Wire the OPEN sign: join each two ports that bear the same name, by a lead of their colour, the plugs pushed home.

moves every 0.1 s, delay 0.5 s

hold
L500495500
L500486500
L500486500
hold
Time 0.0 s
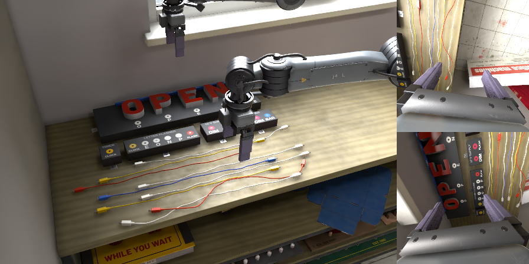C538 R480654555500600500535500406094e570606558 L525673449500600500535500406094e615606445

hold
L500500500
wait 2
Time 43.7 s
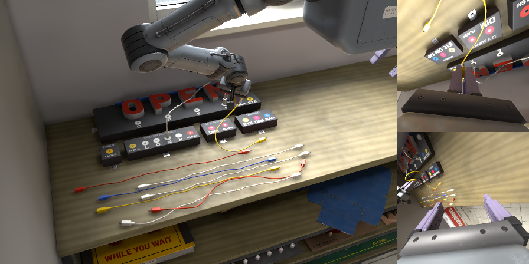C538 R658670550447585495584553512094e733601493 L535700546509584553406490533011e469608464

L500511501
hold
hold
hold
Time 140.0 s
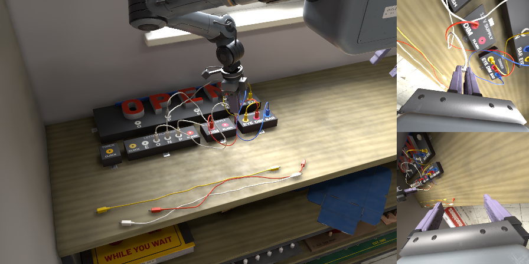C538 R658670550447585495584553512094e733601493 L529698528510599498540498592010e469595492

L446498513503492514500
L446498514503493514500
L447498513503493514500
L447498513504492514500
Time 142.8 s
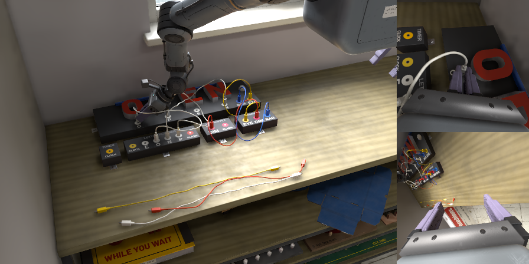C538 R658670550447585495584553512094e733600493 L443722549430572499499500600010e485609505

hold
L506511498500501496500
L504506498501501498500
L503505499
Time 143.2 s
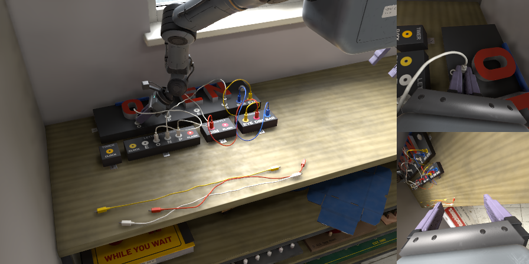C538 R657670550447585495584553512094e733600493 L443724549430571499499501600011e488612506

L503504499
hold
L503504499500500498500
hold
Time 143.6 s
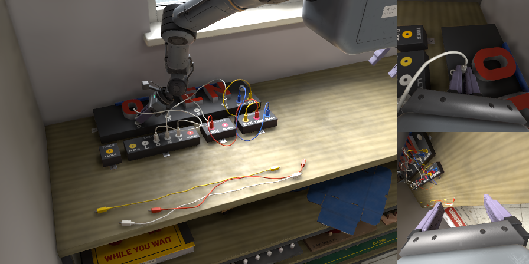C538 R657670550447585495584553512094e733600493 L443724549429571499499501600010e488612506

L502502500
L501501500501500499510
L501500500501500499506
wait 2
L502498500500500500505
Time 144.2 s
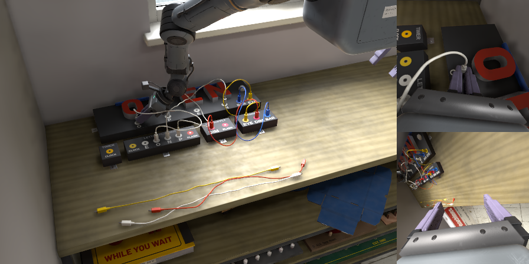C538 R657670550447585495584553512094e733600493 L443724549430571499500500600010e487611506

L510489500
L519477500500500499500
L521465501502499493500e472471489
L520457500505499487500e463461479
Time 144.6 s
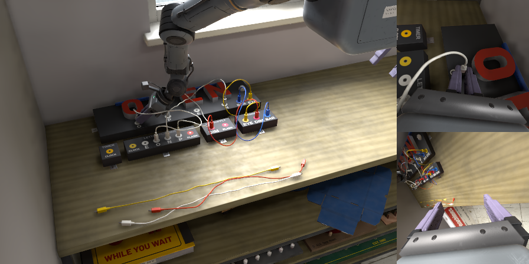C538 R658670550447585495584553512094e733600493 L443724549430571500500500600020e486611505

L520454497506499484500
L525458492506499482500
L535472488507499482500
L544485484507499482500
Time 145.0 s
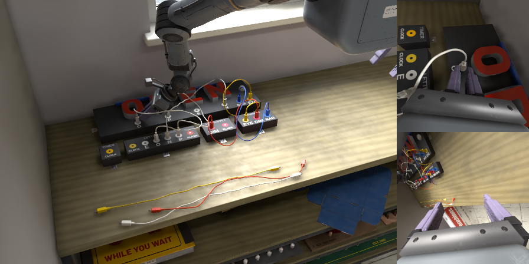C538 R658670550447585495584553512094e733600493 L448719549431572500500500600016e483607504

L550495481506499482500
L550500481506499482500
L550502481507499482500
L550503480507499481500e494496472
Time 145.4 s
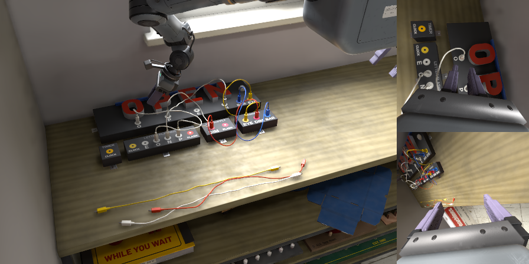C538 R658670550447585495584553512094e733600493 L456702548445584505498492600025e467591492

L550503480507498482500e495497474
L550502481507496483500e497500477
L551502480506492485500
L550502480505489486500
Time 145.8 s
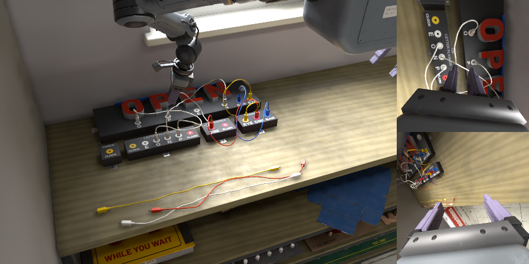C538 R658670550447585495584553512094e733600493 L478696540472595515493482598025e462587478

L550503481505487487500
L550505482505486488500
L550507482505487488500
L549509482505487487500
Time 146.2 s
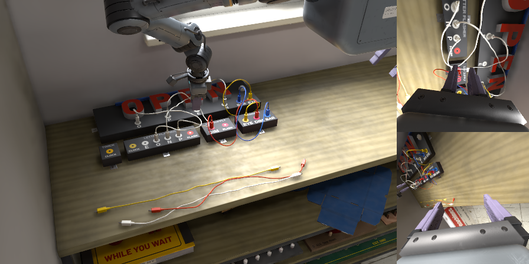C538 R658670550447585495584553512094e733601493 L500697532496597525483475595025e460587467

L548513482505487487500
L548515483505487488500e515531500
L548518484505486488500e519536501
L546520485505486488500e524540499
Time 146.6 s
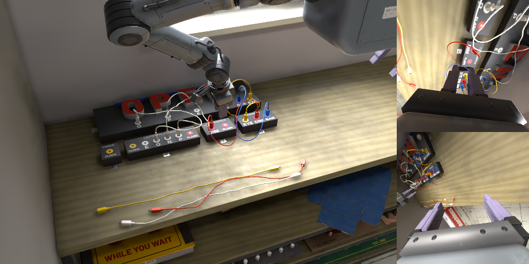C538 R658670549447585495584553512094e733601493 L522698524509594533461473588025e461592462

L546521484505487488500e529542497
L546520485506487488500e534543494
L546520485506486488500e539542492
L546520485505486488500
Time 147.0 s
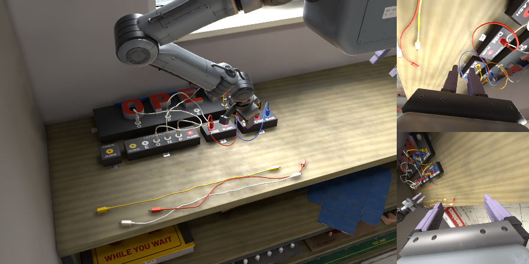C538 R658670549447585495584553512094e733601493 L543703516519589542439477576025e466603460

L546520485505487488500
L543519486505488489500
L534515488503491492500
L524510492502494495500
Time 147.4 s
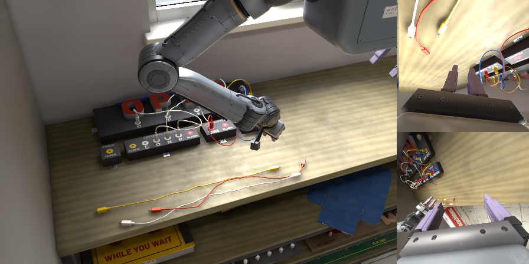C538 R658670550447585495584553512094e733601493 L564712509525581553421485560025e478621459

L512505497
L504502499
hold
hold
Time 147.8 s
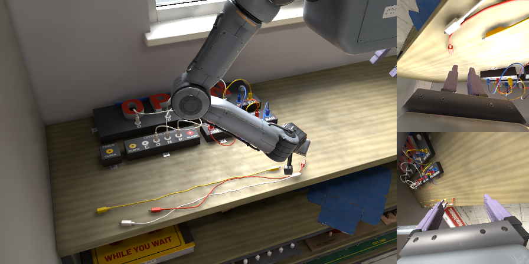C538 R658670550447585495584553512094e733600493 L584721502527572564409496542025e498637454

L500512502499500500493e503502506
L500523504
L500522504
L501517500
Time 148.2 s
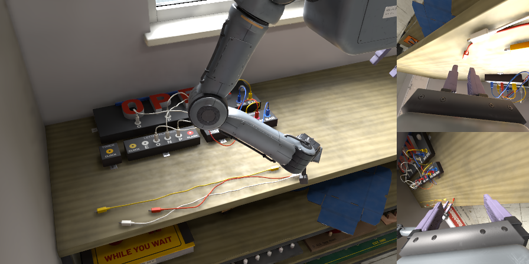C538 R658670550447585495584553512094e733600493 L591724500527569567407500537025e506641451

L500510499
hold
hold
L499500500500501500482
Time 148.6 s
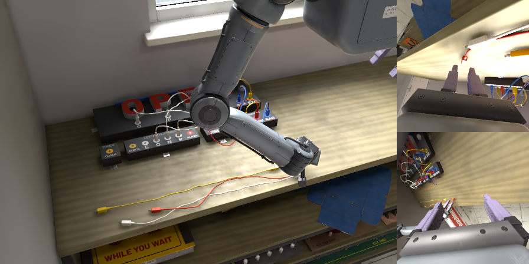C538 R658670550447585495584553512094e733601493 L591729501526570567407500537025e508642453

hold
L500500500500500500500
hold
hold
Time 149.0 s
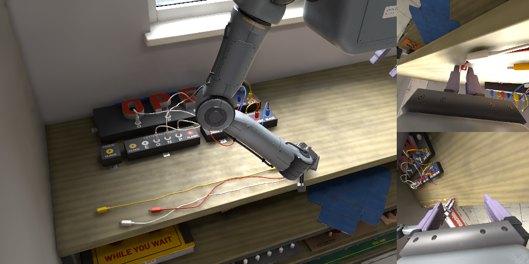C538 R658670550447585495584553512094e733600493 L591734501527570567407500537018e511643453

hold
L498488502500501501500
L497476503499503504500
L496471504498507508500e481492508
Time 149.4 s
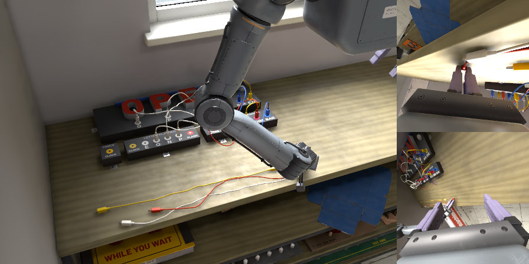C538 R658670550447585495584553512094e733600493 L591734501527570566407500538011e510643453

L496470503497510512500e482493511
L495470504497511514500e485493511
L495471504497511513500
L494472506497511513500
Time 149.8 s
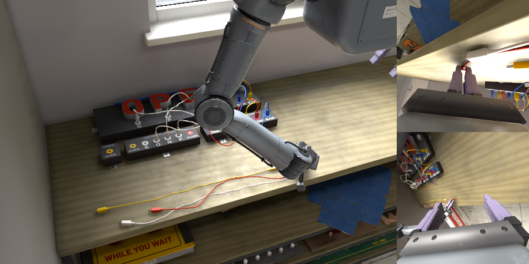C538 R658670550447585495584553512094e733601493 L591732501527570566408500538010e509643453

L492473507497511514500
L488475509497511514500
L485479510496511514500e493496516
L482482513496511514500e493495519
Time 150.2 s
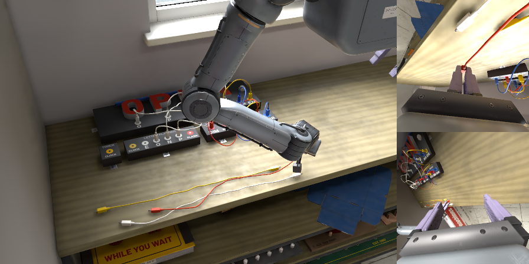C538 R658670550447585495584553512094e733601493 L589719503523577560415487551010e501639457

L480485515497512514500e493494519
L478489516497512514500e491493519
L476492516497511514500e491492519
L476495517497511514500
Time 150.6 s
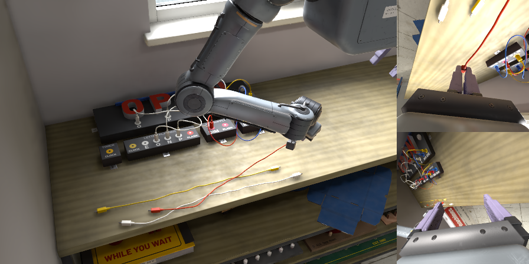C538 R658670550447585495584553512094e733600493 L585707506517584552429474565010e498637461

L476497517497511514500
L475498517496511514500
L475498517496511514500
L476498516497511513500
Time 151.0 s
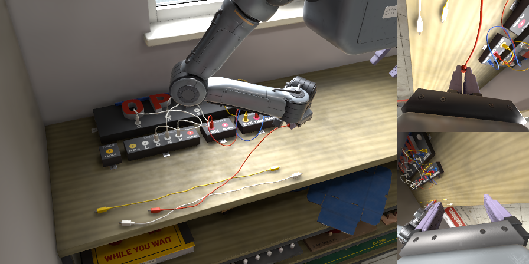C538 R658670550447585495584553512094e733601493 L576700512507589545449464578010e494634469

L476497517497511513500
L475498516496511514500
L475498516497512514500
L476498517497512514500
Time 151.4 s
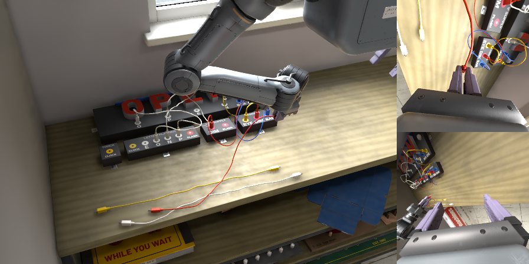C538 R658670550447585495584553512094e733601493 L565698519495591540471460587010e490630474

L475498517497511514500
L475499516496511513500
L475501516496511514500
L476505515497511514500
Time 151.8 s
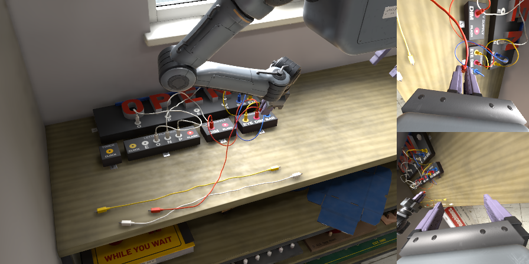C538 R658670550447585495584553512094e733601493 L555697526482591537495461592010e486627475

L477509517497511514500
L479514515496511513500
L482519512497512513500
L484523510497512514500
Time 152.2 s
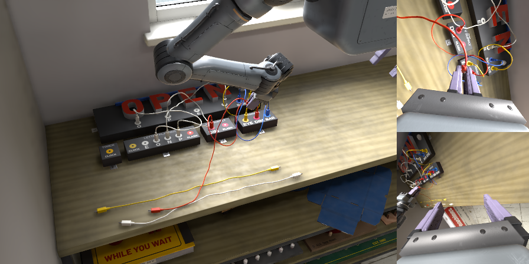C538 R658670550447585495584553512094e733601493 L543696534470588537519468593010e484625477

L487525508497511514500
L492528505496511513500
L494528503496511512500
L495524503498507507500
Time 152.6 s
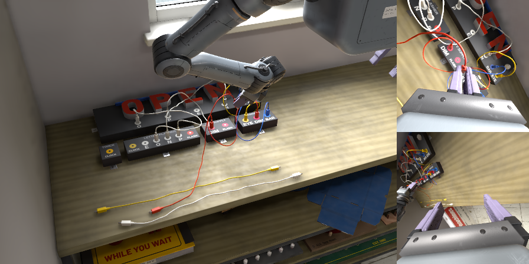C538 R658670550447585495584553512094e733601493 L533700541458583538540479589011e483622482

L496518502499502503500
L499510500
L500503500
hold
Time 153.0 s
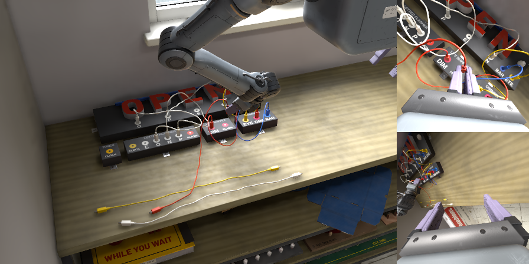C538 R658670550447585495584553512094e733601493 L527712544449575543559494581011e487622492

hold
L500502499
L500505499501500500500
L500505500
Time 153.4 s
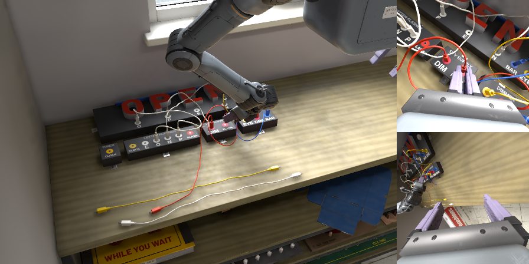C538 R658670549447585495584553512094e733601493 L526720545446572544564501577011e491624494

L501504501
L501505499499501500500
L501507497
L501509497498501499500
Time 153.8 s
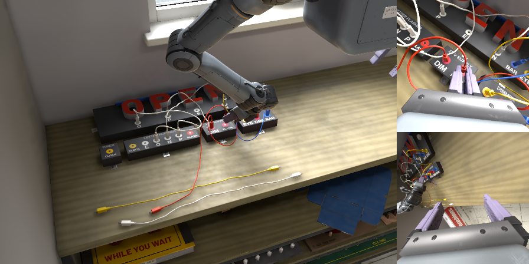C538 R658670550447585495584553512094e733601493 L526720545446572544564500577011e491624494

L501511495
L502511495497501498500
L502511494
hold
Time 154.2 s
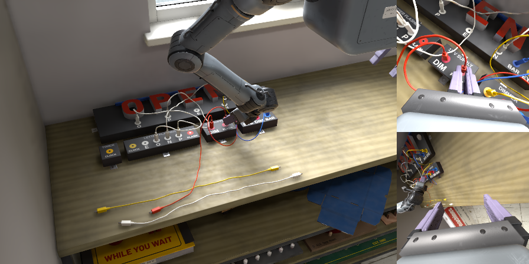C538 R658670550447585495584553512094e733601493 L526722545446571545564500577011e493625494

hold
L501507496498500499500
L501504497499500499500
L500503498
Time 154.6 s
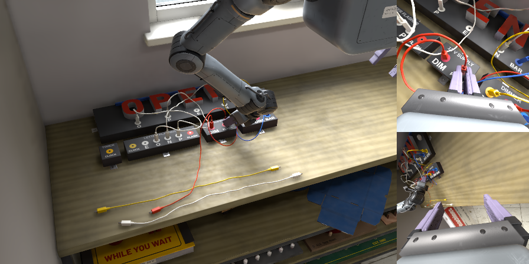C538 R657670550447585495584553512094e733600493 L526724545446572545564500577011e494626494

L500503498499500499500
hold
hold
L500502499
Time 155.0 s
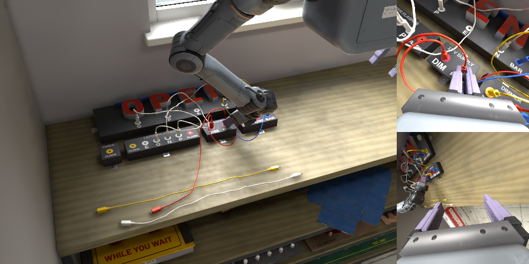C538 R657670550447585495584553512094e733601493 L526724545446571545564500577010e494626494

L500500499500499500510
L500500500500499500506
hold
hold
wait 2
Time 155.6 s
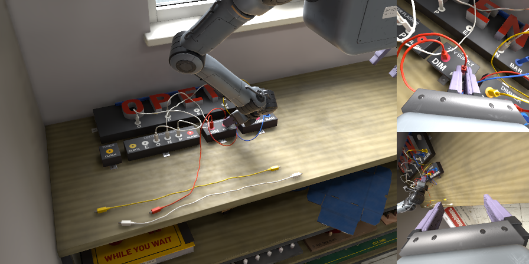C538 R658670550447585495584553512094e733601493 L526724545446572545564500577010e493626494

L501498498500500500508
L508489493
L515477488501500499500
L517467487502496494500
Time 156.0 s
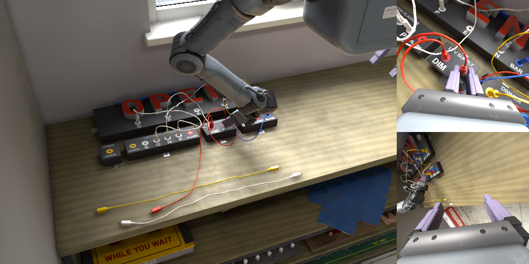C538 R658670550447585495584553512094e733601493 L526724545446571544563500577020e494626494

L513460488504491489500
L505457487505489486500
L496460485505489485500e472479486
L484471478505489485500
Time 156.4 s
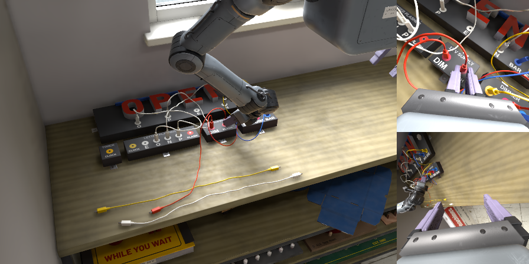C538 R658670550447585495584553512094e733601493 L527722544446572544563500577016e493625494

L474484470505489485500
L468493467505489485500
L467499466505489485500
L467503466505489485500
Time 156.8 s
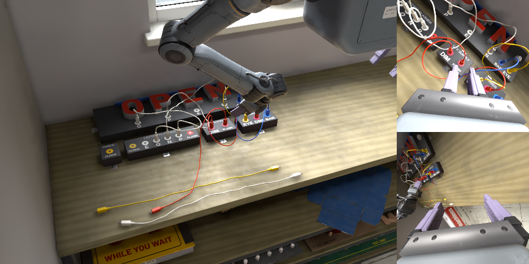C538 R658670550447585495584553512094e733601493 L533705538452577543554487583024e485618494

L468505466505489485500
L469507465505489485500
L471509464504489487500
L473511463499489493500
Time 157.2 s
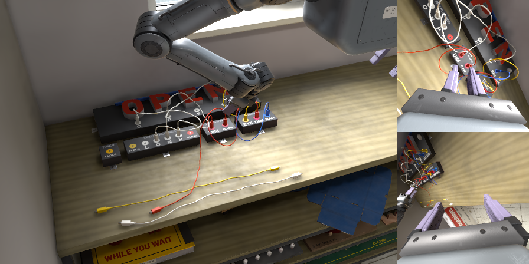C538 R658670550447585495584553512094e733601493 L523696526464583542535470589024e471607480

L474513463494488500500
L476515464490487505500
L478516463488487507500
L479517462488487508500
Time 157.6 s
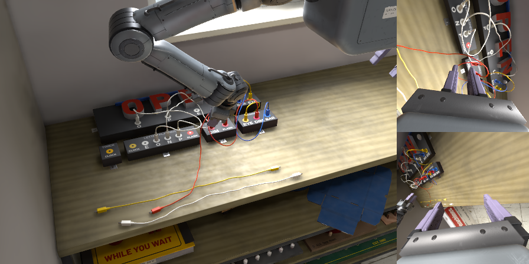C538 R658670549447585495584553512094e733601493 L511698513475587543514459590024e462595454

L479518462488487508500
L479519462487487507500
L479518462487487507500
L478517462488487507500
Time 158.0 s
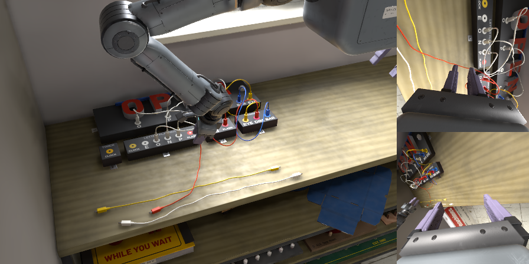C538 R658670550447585495584553512094e733601493 L499703496474590535495462592024e461589445

L479517461488487507500
L479518461487487508500
L479517463488487507500
L483514469491490505500
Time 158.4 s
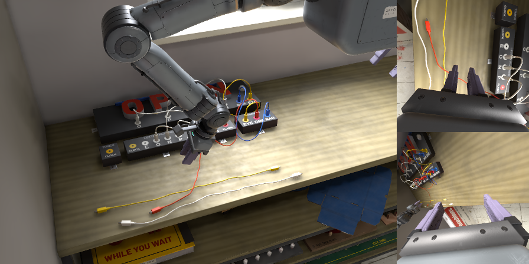C538 R658670550447585495584553512094e733601493 L488712478457590509477480595024e462592446

L487511476494494503500
L494506487
hold
hold
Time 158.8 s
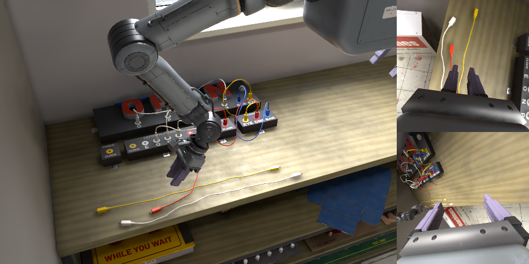C538 R658670550447585495584553512094e733601493 L479720461448584484460493592024e466600446

hold
L494507498499500501493
L488513495
L489516494e501503506
